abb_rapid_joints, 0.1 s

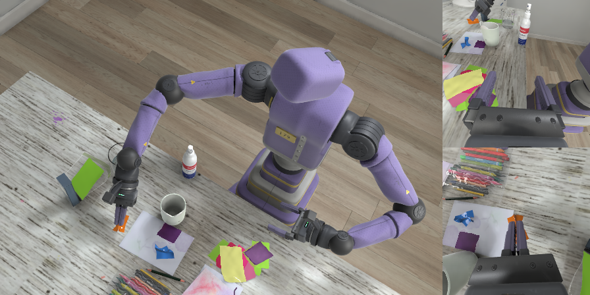R joints 91 58 -104 69 -68 25 -24, 533 -293 66, 66 26 -70, 36 -93 0, 2. L joints 16 60 -26 119 127 -52 103, 295 73 113, 3 -97 -26, -100 -3 0, 68. Torso joints 256. Camera 830 105 1214, -49 -22 -85, -53 84 9
T_ROB_R: MoveAbsJ [90.9,58.1,-104.4,68.9,-67.9,25.0,-23.9], vmax, fine, tool0;
T_ROB_R: g_MoveTo 1.7;
T_ROB_L: MoveAbsJ [16.5,60.5,-26.3,119.3,126.6,-51.9,103.0], vmax, fine, tool0;
T_ROB_L: g_MoveTo 68.0;
Set_torso [255.5];

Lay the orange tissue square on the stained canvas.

T_ROB_R: MoveAbsJ [84.7,57.7,-95.3,66.6,-58.4,30.9,-42.7], vmax, fine, tool0;
T_ROB_R: g_MoveTo 0.0;
